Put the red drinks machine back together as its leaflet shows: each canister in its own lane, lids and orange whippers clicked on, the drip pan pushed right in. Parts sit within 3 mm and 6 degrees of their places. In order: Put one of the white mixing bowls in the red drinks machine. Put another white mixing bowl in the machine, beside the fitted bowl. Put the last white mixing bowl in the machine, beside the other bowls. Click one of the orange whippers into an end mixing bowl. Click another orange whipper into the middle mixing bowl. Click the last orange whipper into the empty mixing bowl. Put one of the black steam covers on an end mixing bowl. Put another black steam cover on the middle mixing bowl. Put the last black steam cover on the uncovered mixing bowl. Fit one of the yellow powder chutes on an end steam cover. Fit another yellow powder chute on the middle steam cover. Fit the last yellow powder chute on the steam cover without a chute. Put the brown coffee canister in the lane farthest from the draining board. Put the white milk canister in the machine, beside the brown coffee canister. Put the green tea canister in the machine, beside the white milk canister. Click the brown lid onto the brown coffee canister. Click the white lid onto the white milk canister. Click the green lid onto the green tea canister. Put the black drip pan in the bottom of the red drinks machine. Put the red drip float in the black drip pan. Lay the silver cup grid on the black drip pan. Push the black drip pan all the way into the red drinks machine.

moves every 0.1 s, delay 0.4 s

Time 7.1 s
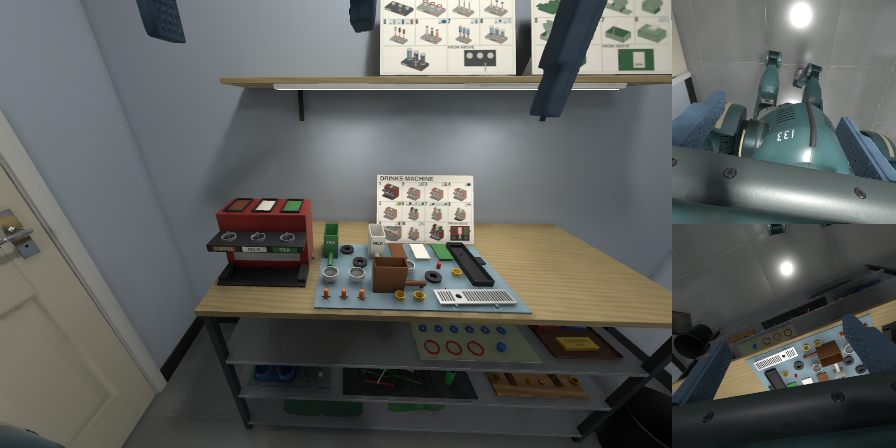C528 R548497288499600500403499522110e589473232 L486488290500600499598500478110e426468263 E513528

B507507506
B511512510
B516516514
B520521517
B524525521
B527529524
B530532527
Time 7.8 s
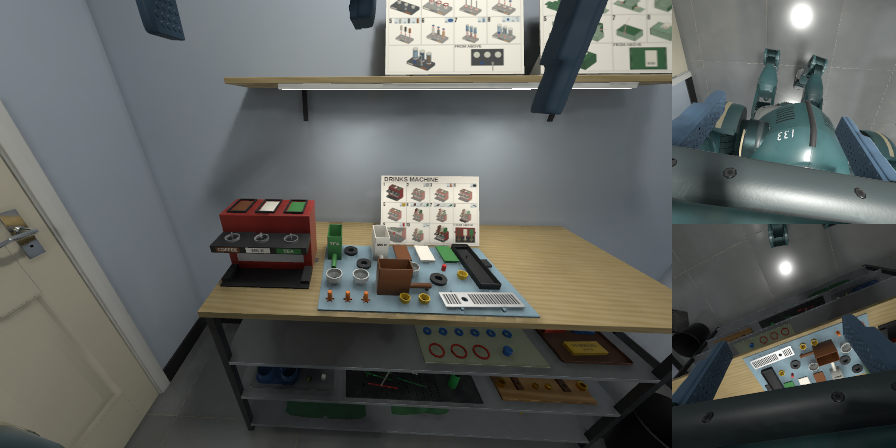C528 R548497288499600501403499522110e587473234 L486488290500600499597500478110e425468264 E513528

B532535528
B534537530
B536539532
B536539533
B536539532
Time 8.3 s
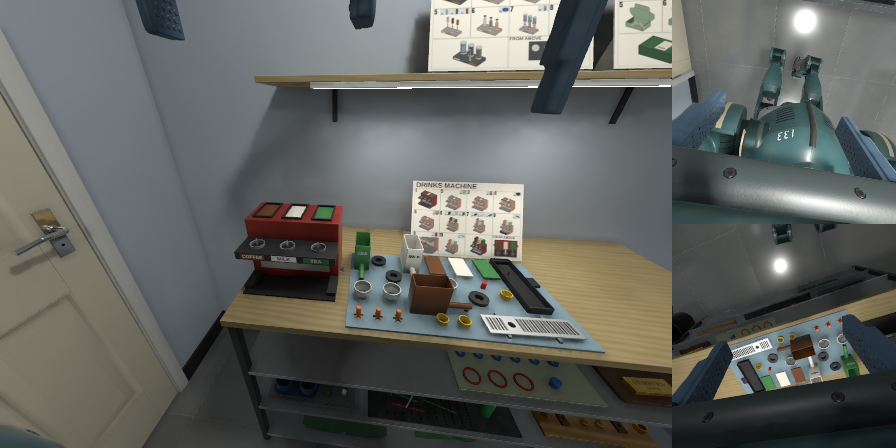C528 R548497288499600501403499522110e587473236 L486488290500600499597500478110e424468264 E513528

B536539532
B536539532
B534537531
L500500500 B532535529
B530532527
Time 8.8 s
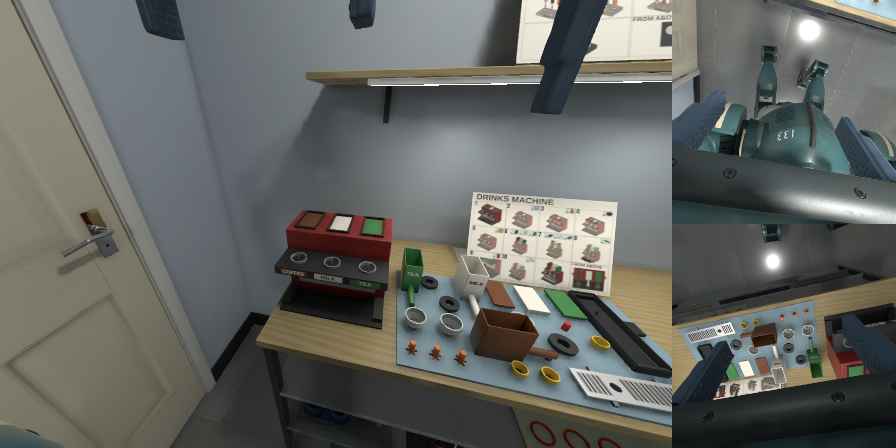C528 R548497288499600500403499522110e587473236 L486488290500600499597500478110e424468264 E513528

B528529524
B524525521
B520521518
B516517515
B512513511
